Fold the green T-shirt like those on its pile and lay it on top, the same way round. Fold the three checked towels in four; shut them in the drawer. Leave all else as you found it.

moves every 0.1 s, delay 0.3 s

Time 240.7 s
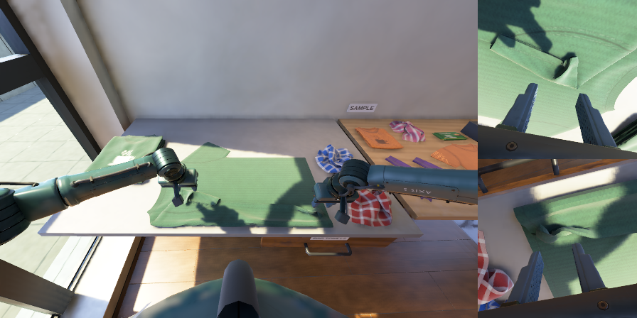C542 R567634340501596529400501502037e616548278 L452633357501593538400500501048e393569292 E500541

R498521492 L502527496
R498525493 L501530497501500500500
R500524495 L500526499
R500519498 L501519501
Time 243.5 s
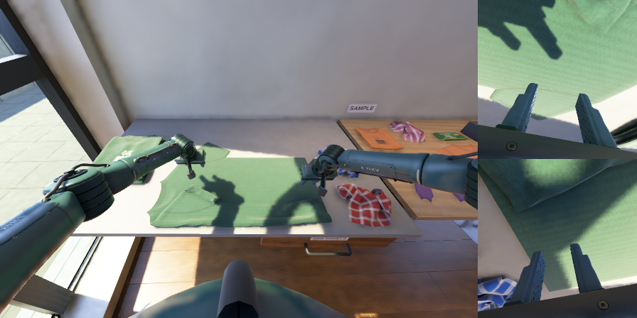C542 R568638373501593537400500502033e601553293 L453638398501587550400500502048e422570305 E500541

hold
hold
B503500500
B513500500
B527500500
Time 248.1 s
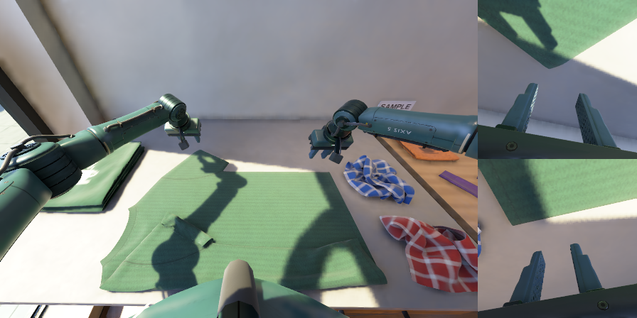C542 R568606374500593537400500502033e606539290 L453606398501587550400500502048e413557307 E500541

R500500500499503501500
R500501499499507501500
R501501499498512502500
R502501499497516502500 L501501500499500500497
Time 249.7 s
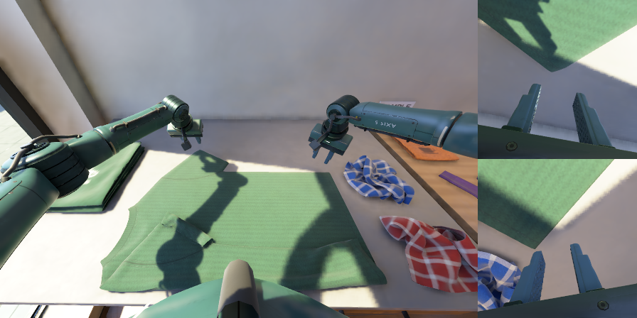C542 R571609372509597520425494565033e601540295 L455608399501587548400500502041e415557308 E500541

R506504498497517503500 L503505501
R506505497497517503500 L502505500
R506505497497517503500 L502505501
R506505497496517503500 L503505501500500500496
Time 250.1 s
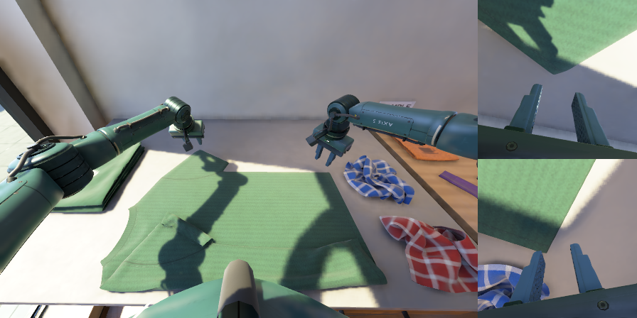C542 R573610371510599513443495582033e599541296 L456610400501588548400500502038e417558308 E500541

R506506497496517503500 L504506501
R506506497497516502500 L503507502499500500496
R506507496497516502500 L502508502
R506510496498517503500 L503509502
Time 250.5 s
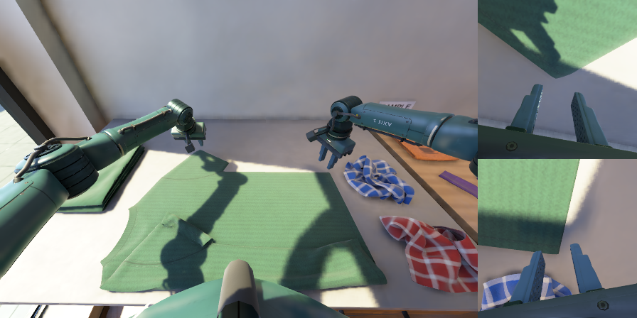C542 R576613369507600505468497595033e598543297 L457612400501588548400500502034e419559308 E500541

R506515496499515504500 L504514502
R507519496499513504500 L503518502
R507519495499510503500 L503518502
R505514497500507502500 L501513501
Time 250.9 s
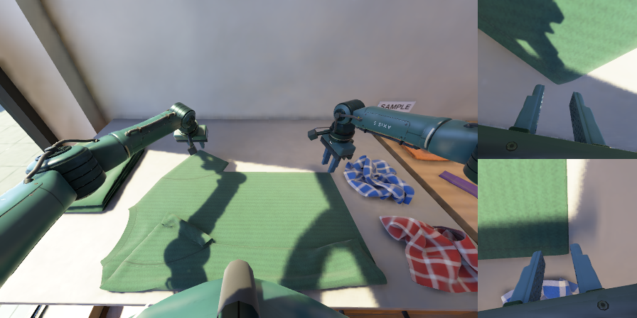C542 R578616368504600501489500599033e598545297 L458616401501588547400500502033e422560309 E500541

R502507498 L501506501
hold
R500500500500500500500 L500501500
hold
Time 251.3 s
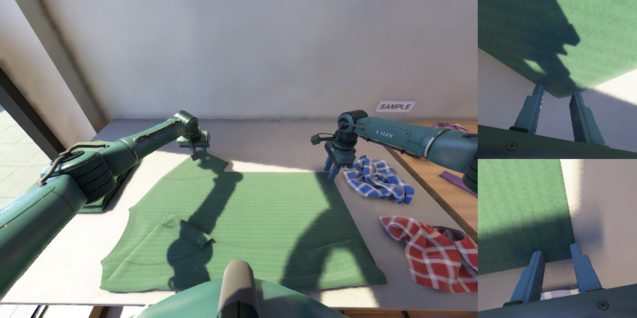C542 R580623366500600500502500600033e599549295 L459622401501588547400500502033e425563309 E500541

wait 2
R500501500 L500501500
R501503501 L500502499
R501505501 L501503499
R501505502 L501504499
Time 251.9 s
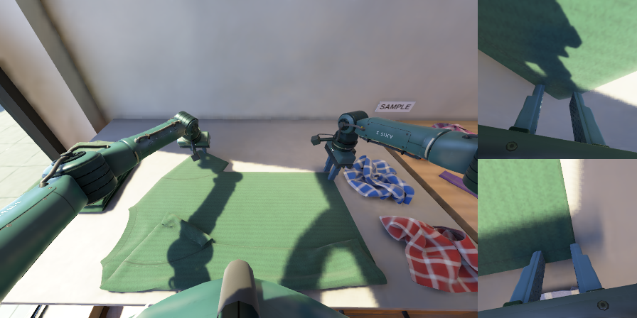C542 R581623366500600500502500600033e599549295 L459622401501588547400500502033e426563309 E500541

R501504501 L501504499
R501503501
R501502500500500500497 L500501499
R500501500500500500508 L500500500500500500497
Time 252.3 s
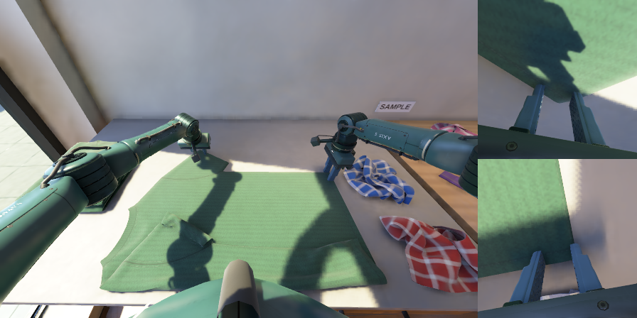C542 R581625367500600500502500600033e598550296 L460624401501588547400500502033e426564308 E500541

R500500500
hold
L500500500
hold
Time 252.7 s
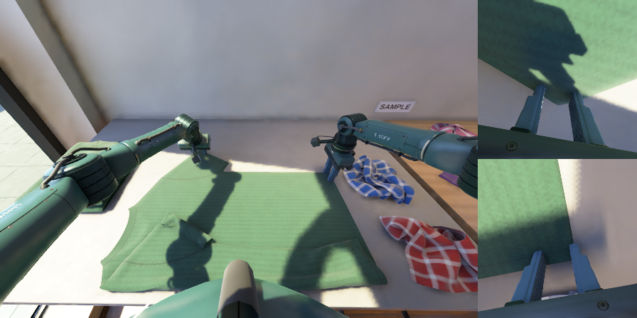C542 R581625367500600500502500600031e598550296 L460624401501588547400500502030e426564308 E500541

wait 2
L500500500500500500503
R500502500 L500501500
L500502501
R500503500 L500503502
R500504500 L500503502
L500504501
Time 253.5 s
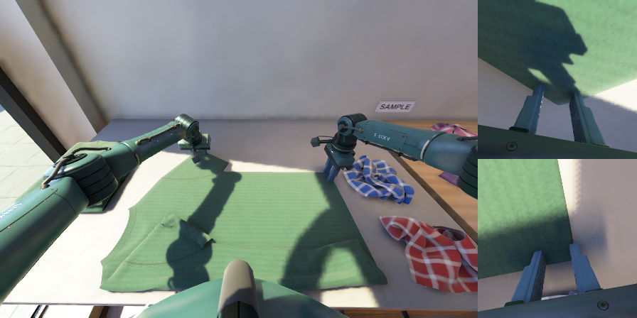C542 R581625367500600500502500600031e598550296 L460624401501588547400500502033e426564308 E500541

hold
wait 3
R500504500500500500496 L500504501500500500494
hold
R500504499500500500495 L500504500499500500493
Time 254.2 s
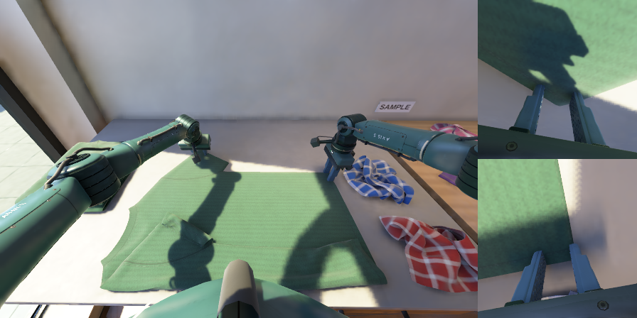C542 R581625367500600500502500600031e598550296 L460625402501588547400500502033e427564309 E500541

hold
R501504499500500500496 L500504500499500500497
L500505500
R500504499500500500496 L500505500500500500495
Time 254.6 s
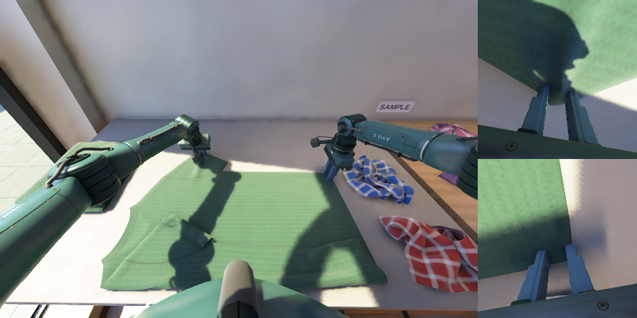C542 R581625367500600500502500600022e598550296 L460625402501588547400500502023e427564309 E500541

R500504498
R500504498500500500496 L500504500499500500496
hold
R501504499500500500497 L500505500499500500497
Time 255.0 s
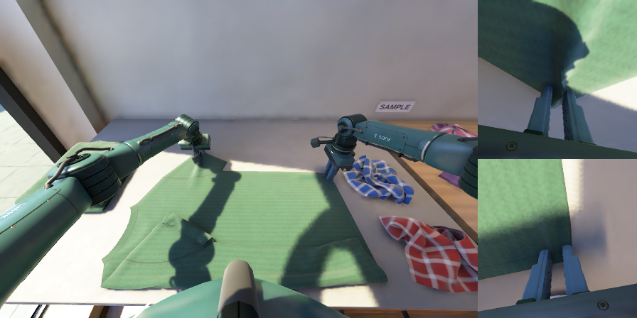C542 R581625367500600500502500600015e598550296 L460625402501588548400500502015e427564309 E500541

R501504498
R501504498500500500497 L500505499500500500497
R500504498
R500504498 L500505500499500500500
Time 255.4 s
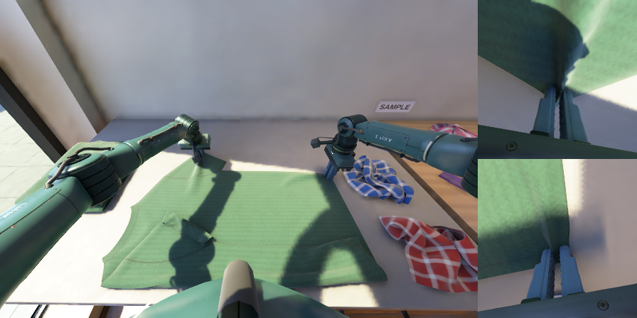C542 R581625366500600501502499600009e599550295 L460625402501588547400500503007e428564309 E500541

hold
R501504498
hold
hold
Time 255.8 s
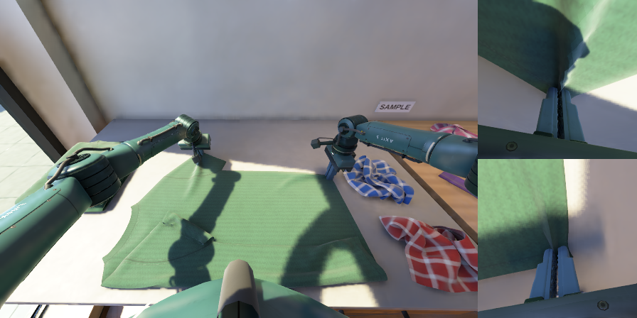C542 R581625366500600501502499600005e600550295 L460625402502588547400500503003e427564309 E500541

R500505499 L500504499
hold
R500505499499500500500
hold
hold
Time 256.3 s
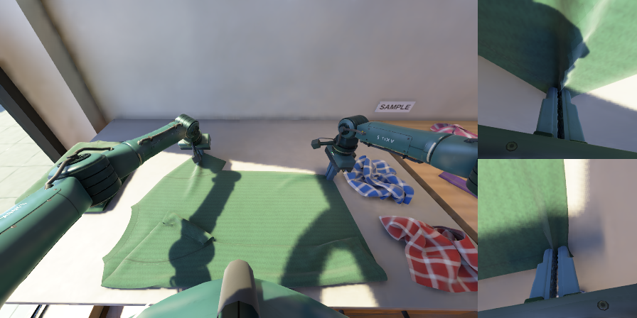C542 R581625365500600501502499600005e600550295 L460625402502588547400500503003e427564309 E500541

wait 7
R500502498500500500500 L500498497500500500500
R500499497501500500500 L499490494502500500500
R500494496503500501500 L499480490503500500500
R500489496505500501500 L499472487504500501500
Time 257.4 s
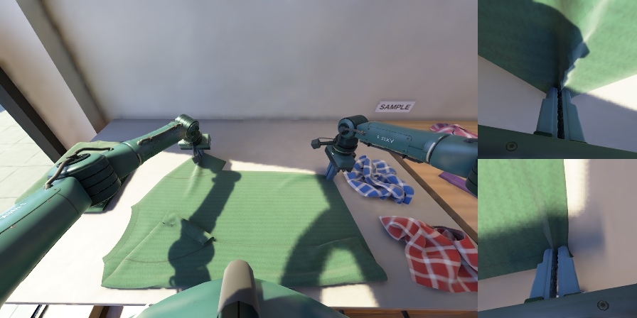C542 R581625365500600501502499600005e600550295 L460624402502588547400500503003e427564309 E500541

R500488496505500500500 L499471485505500501500
R499489495505501500500 L499473483505500500500
R499490494506501500500 L499477481506500500500
R499491494507500500500 L499477479507500500500
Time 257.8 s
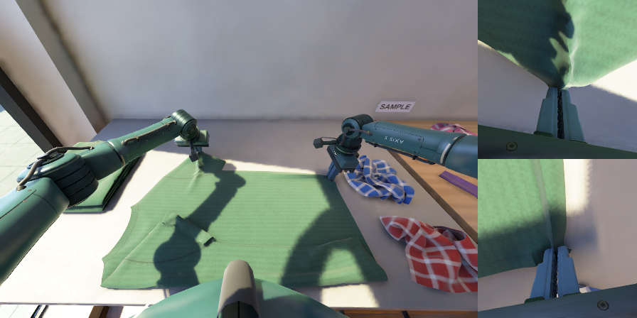C542 R581622363500600507502493600004e605547290 L459614396501585553400499503003e414562306 E500541

R499492493507500500500 L498479477506500500500
R499492493507500500500 L498479475506500500500
R499493493507500500500 L498481473507500500500
R499494492507500500500 L498483472507500500500e478497487
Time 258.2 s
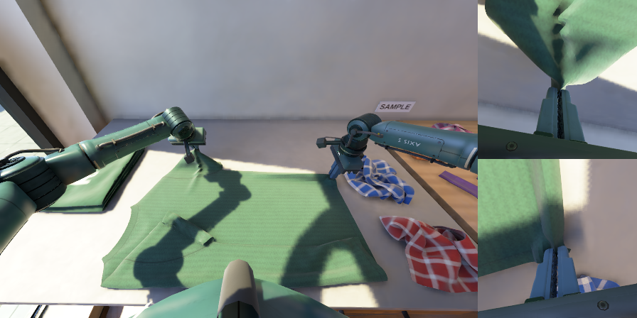C542 R581618361501599515503485599004e609546286 L459605388501580560400500502003e406561303 E500541

R499494491507500500500 L498486472507500500500e479496487
R500495491507500500500 L498488472507500500500
R499495491508500500500 L498491471506500500500
R498496489509500501500 L498494470506500500500
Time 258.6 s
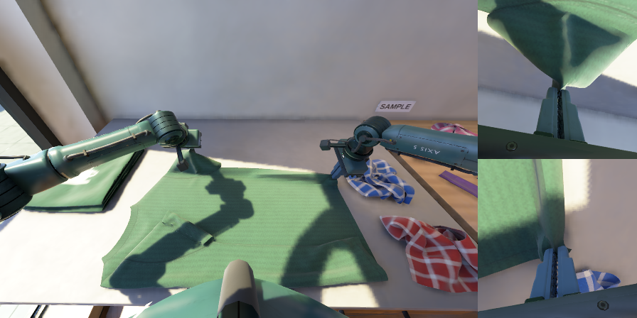C542 R580615358501597525503475597004e615544280 L457597377502574567400500502003e396559297 E500541

R498497488509500501500 L498496469506500500500
R499498488509500500500 L497497469506500501500
R499498488509500500500 L497498469505500501500
R499499488509500500500 L498500469504500500500e489500487
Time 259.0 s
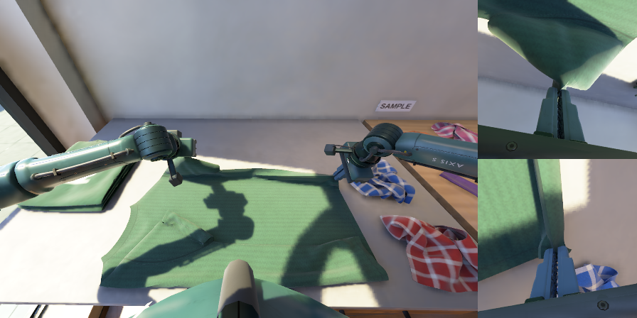C542 R580612353501592538503462592004e621544271 L456593362502566575400500503003e386559290 E500541

R499500488508500500500 L498505469503500500500
R499501489508500500500 L498509470
R500502489507500500500 L498513470501500500500
R499503489507500500500 L499514470502500500500
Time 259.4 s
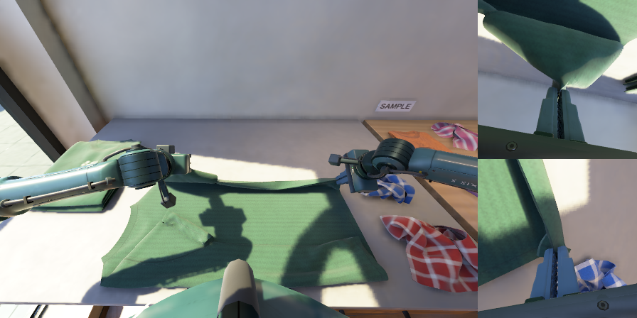C542 R579612348501587550503450587004e624544264 L455593349502561579400500503003e381560284 E500541

R500504490507500500500 L499515470
R500504490507500500500 L500515471
R500505490507500500500 L500517472e498508492
R500506490507500500500 L500519474e499509492
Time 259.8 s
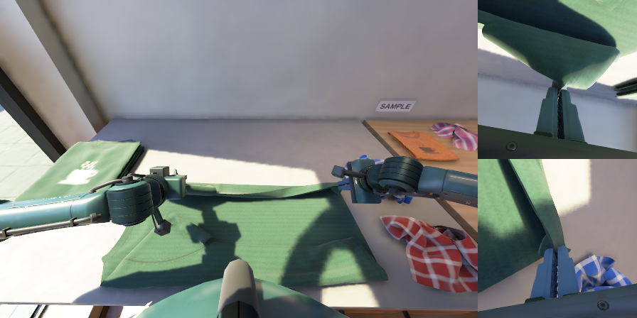C542 R579613344502581559503441581004e627546257 L454599336502559581400500503003e378564279 E500541

R501507491507500500500 L500519478500500501500e500510493
R501507492506500500500 L501518482e501510494
R500506493504499500500 L502515487e501508496
R500504495503499500500 L501511492
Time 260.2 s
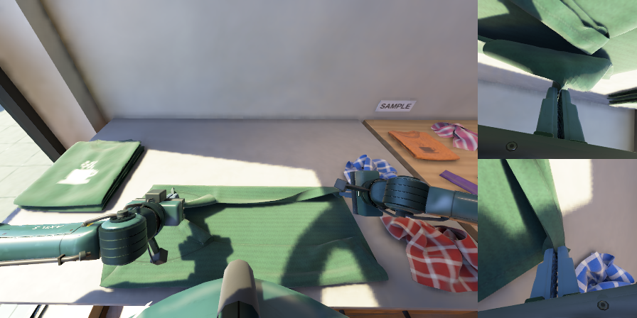C542 R579615340502575566503434575004e628547254 L454605327502559581400500503003e377567276 E500541

L500506496
hold
hold
hold
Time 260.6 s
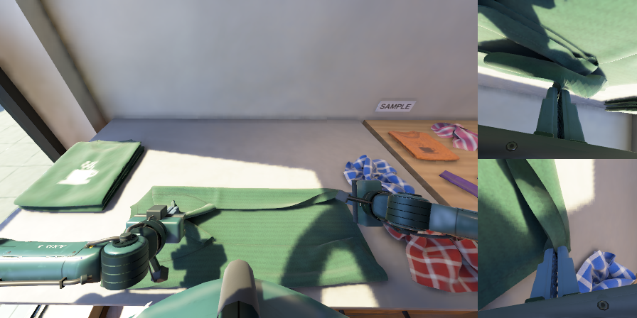C542 R579618337501571570502430571004e628548250 L454611322502559581400500503003e378571274 E500541

hold
L500500500
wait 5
R500501500
hold
hold
hold
hold
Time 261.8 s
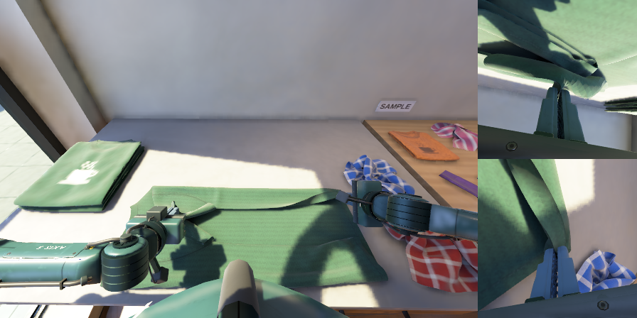C542 R579618337501571570502430571004e628548251 L454611322502559580400500503003e378571273 E500541

hold
Re499496503 Le501498500
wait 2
Re499498501 Le500498499
hold
Re499497502 L500501500e501497499
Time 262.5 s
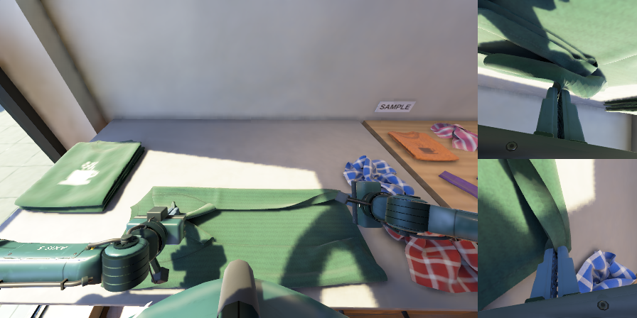C542 R579619338501571570502430571004e628547251 L454611322502559581400500503003e378571273 E500541

Le501498499
hold
Re499498502 Le500497500
hold
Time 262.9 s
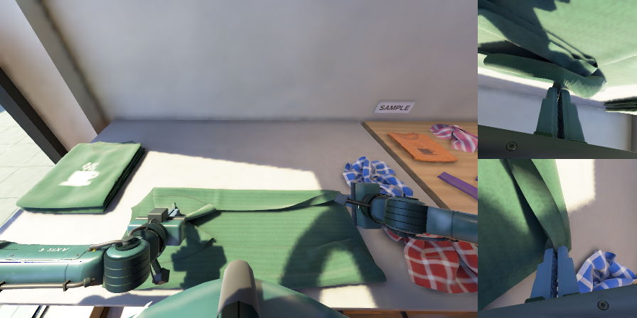C542 R579620337501571570502430571004e628548252 L454613322502559580400500503003e378572273 E500541

Re499502499 Le501496499
R500500500
Re500507495 Le501496499
Re499510493
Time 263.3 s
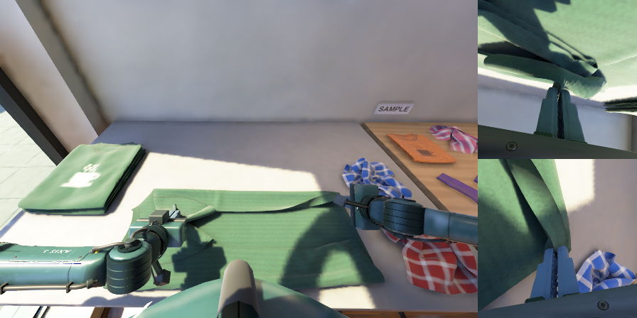C542 R579622337501571570502430571004e628549252 L454615322502559581400500503003e378572273 E500541

Re499510492
R500499500500500499500e499509493
Re498509494
R500499501e498509493
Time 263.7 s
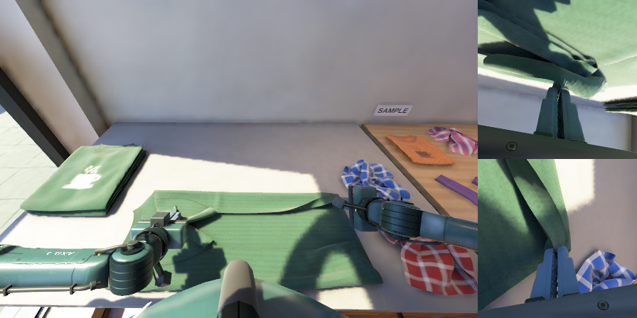C542 R579625337501571570502430571004e628555249 L454618322502559581400500503003e379573273 E500541

Re498510492
Re497510492
Re497510491
Re496510492
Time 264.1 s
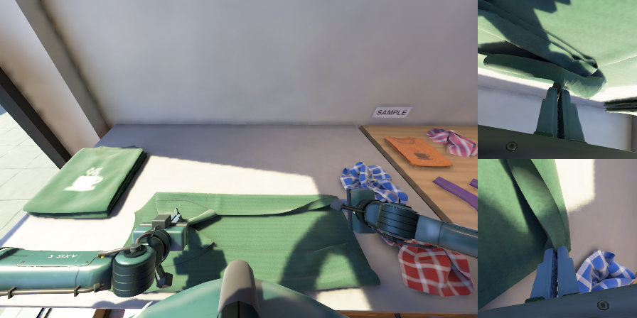C542 R579627337502571570502430571004e627560247 L454620322502559580400500503003e379574272 E500541

R500500501e496510492
R500499501501500500500e495510492
Re494510491 Le501496499
Re493511491
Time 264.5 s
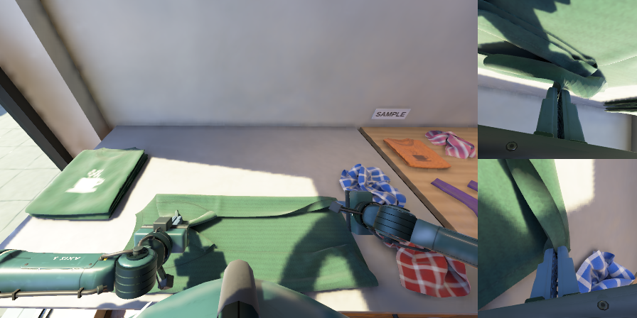C542 R579630337502572570502430572004e625568243 L454623322502559580400500503003e379575272 E500541

Re493511491
Re493510492
Re492510492
Re492510492
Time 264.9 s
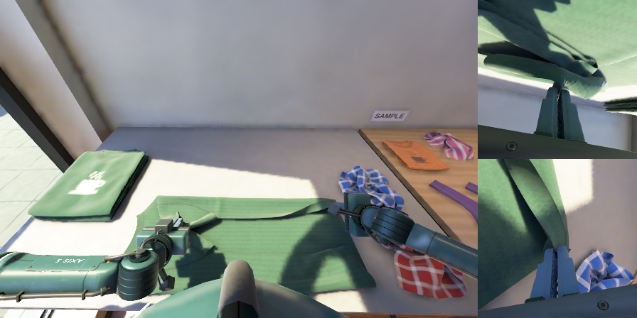C542 R579632337502571570503430571004e622575240 L454625322502559580400500503003e380576272 E500541

Re491509492 Le501496500
R500499501e491509493
Re491508493
R500500500500500499500e491508493
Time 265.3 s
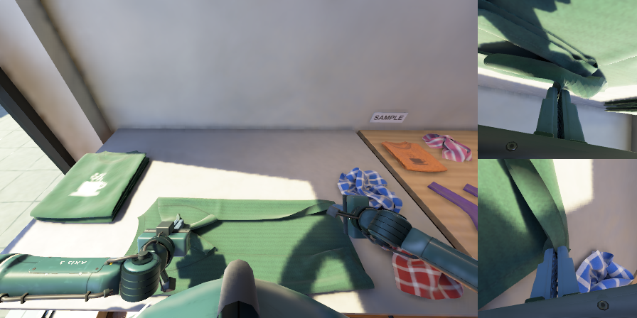C542 R579634337502571570503430571004e620580237 L454627322502559581400500503003e380577272 E500541

R500500500e491508493
Re491507493
Re491507494
Re491506494
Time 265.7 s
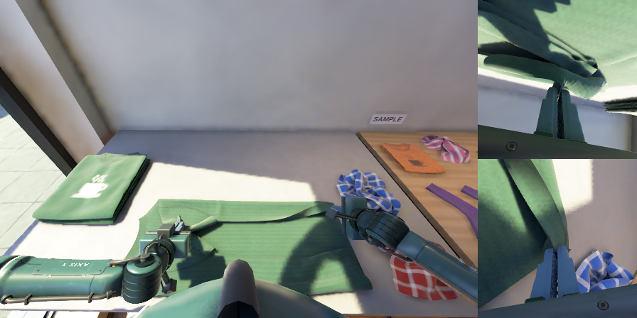C542 R579637337502571570502430571004e615587233 L454630322502559580400500503003e380578271 E500541

Re492506494 L500500499
Re492505495
Re492505495
hold
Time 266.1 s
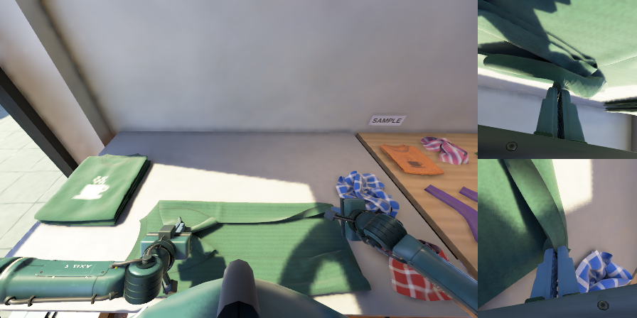C542 R579639337502571570502430571004e612591232 L454632322502559580400500503003e381578271 E500541

R500500500e493504496
Re492504496
hold
Re495502497
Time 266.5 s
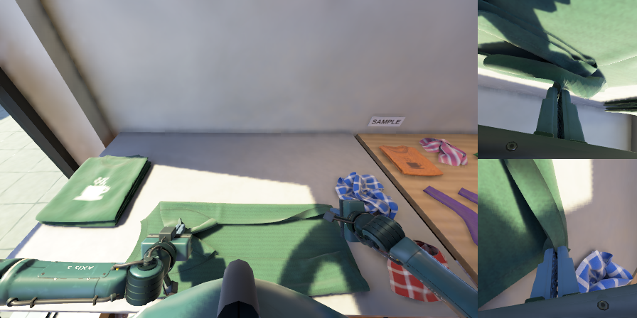C542 R579641337502571570502430571004e608595230 L454633322502559580400500503003e381579271 E500541

hold
Re495502497
hold
hold
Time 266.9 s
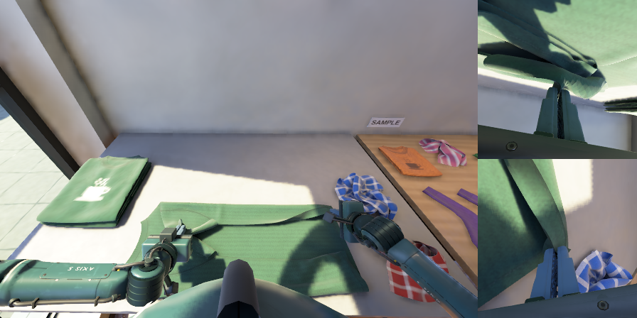C542 R579642337502571570502430571004e606597229 L454635322502559580400500503003e381579271 E500541

R500500500
Re497502498
hold
R500500500
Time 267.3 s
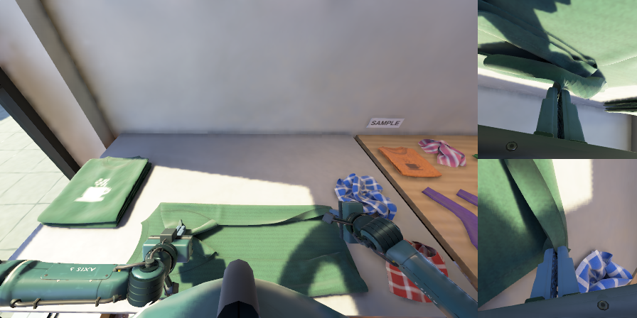C542 R579643337502571570502430571004e605598228 L454635322502559580400500503003e381580271 E500541

hold
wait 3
R500500498e496503495 L500500498
R500500496501500500500e492506491 L500501495499500500500
R500500493e487509487 L500502491
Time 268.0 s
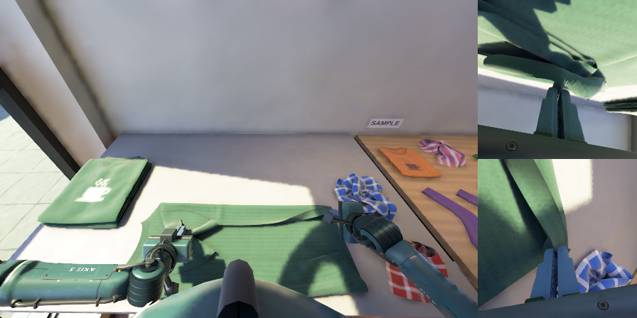C542 R579643337502571570502430571004e604599228 L454636322502559580400500503003e381580271 E500541

R500500491e484511484 L500503488498500500500
R501501490e484510484 L500504487498500500500
R501502490501500500500e486507485 L501504488498500500500
R501502491e489505487 L501504490498500500500
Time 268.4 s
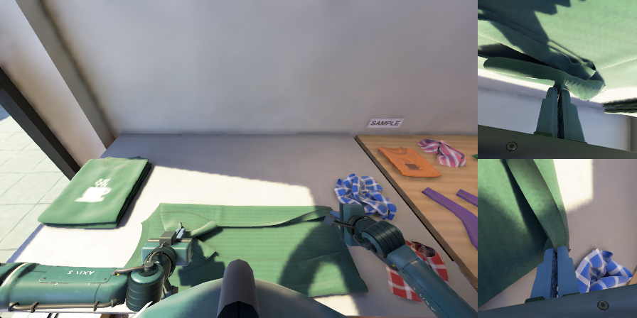C542 R579643335502571571502429571004e601601225 L454636319502560580400500503003e381580270 E500541

R501503492500500499500e491504489 L502505491497500500500
R501503494e493503493 L501504493
R500502496e495502495 L501503495
hold
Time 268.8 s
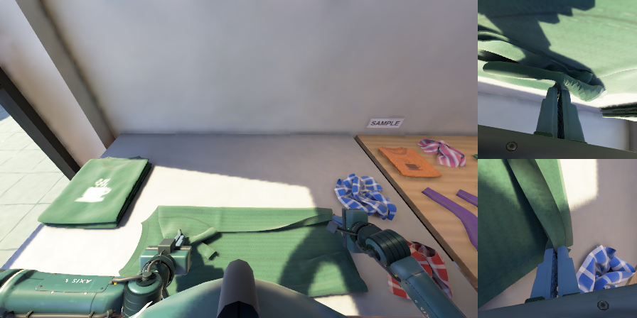C542 R580644331502570571502429570004e595604219 L454638314502563578400500503003e381581269 E500541

hold
L500500500
hold
hold
